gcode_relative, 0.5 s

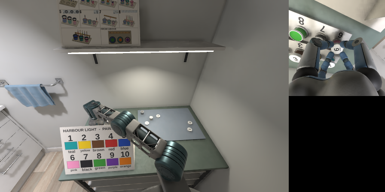R 549 513 864, 10 8 -99, 35 93 11, 33, tips 0 -26 157, 26 0 157, 0 26 157, -26 0 157. Base. Camera 27 162 1565, 81 -1 -59, -2 -100 0

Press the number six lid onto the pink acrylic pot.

G91 G1 X-2.3 Y-1.0 Z-22.8 A0.0 B0.0 C0.0 S10.7
M100 (thumb) 0.0 1.3 -0.4
M100 (index) -1.0 0.0 -0.8
M100 (middle) 0.0 -0.1 0.1
M100 (ring) -0.2 -1.0 -0.1
